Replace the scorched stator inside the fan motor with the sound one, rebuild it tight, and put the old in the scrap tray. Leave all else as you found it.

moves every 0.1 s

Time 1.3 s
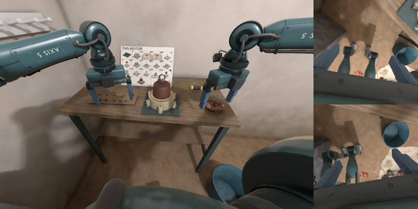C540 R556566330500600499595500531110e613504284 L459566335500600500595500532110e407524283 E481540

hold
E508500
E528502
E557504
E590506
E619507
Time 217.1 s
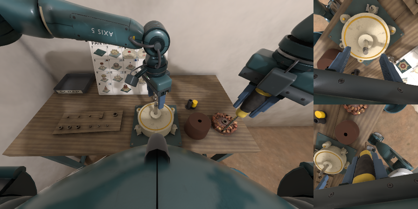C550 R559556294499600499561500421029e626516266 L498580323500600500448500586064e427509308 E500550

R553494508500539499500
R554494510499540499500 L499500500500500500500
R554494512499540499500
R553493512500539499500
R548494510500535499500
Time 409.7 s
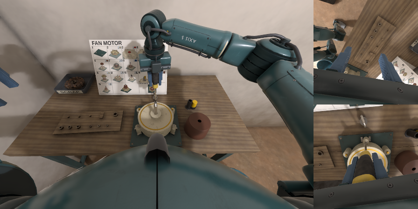C550 R497579345503600501598497519029e565534314 L402551302500600501467499594062e366530246 E500550

R499506500500555500500
R499506500500558500500
R499506500500558500500
R499506501500557501500
R499506501500557501500e498508501
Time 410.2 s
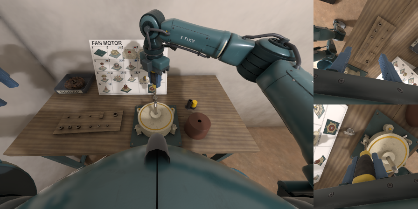C550 R497579345504600501564498423029e564534314 L402551302500600501467499594062e366530246 E500550

R499506501500558501500
R499506501500558501500
R499506501500558501500
R499506501501557501500
R499506501501557501500
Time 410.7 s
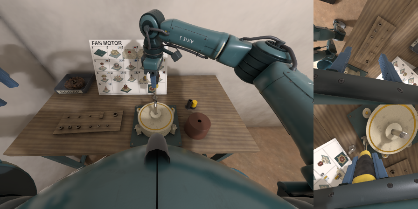C550 R497579346505600500478501403029e563536314 L402551302500600501467499594062e365530246 E500550

R499506502501558501500
R499506502501558501500
R501503502501558500500
R501503501501557500500
R501503501501557500500
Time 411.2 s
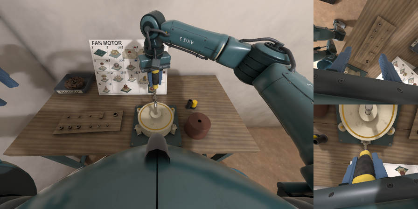C550 R497579346504600499403503477029e564537314 L402551302500600501467499594062e366530246 E500550

R501503501501558500500
R501503500501559500500
R501503500501555500500
R500503501501536500500
R500503501500516500500
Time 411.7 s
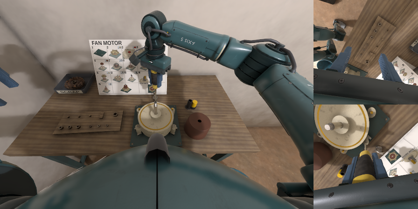C550 R498579346503600500419503558029e564537314 L402551302500600501467499594062e365530246 E500550

hold
hold
R500503500501519500500
R501503500501535500500
R501503500501542500500e503507499
